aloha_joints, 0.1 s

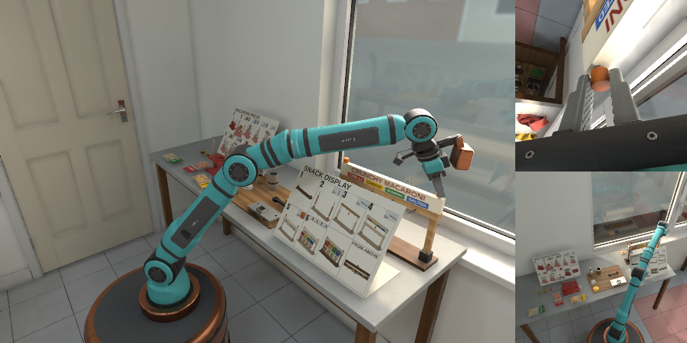R joints 31 32 45 0 77 0, 901 -500 276, 36 -21 -91, 51 86 0, 19. Base. Camera 98 -1203 779, 27 87 -42, 95 -31 -2
[0.538, 0.559, 0.789, 0.003, 1.352, 0.000, 0.17, 0.000, 0.000, 0.000]

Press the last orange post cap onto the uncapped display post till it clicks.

[0.538, 0.559, 0.794, 0.004, 1.347, 0.000, 0.00, 0.000, 0.000, 0.000]
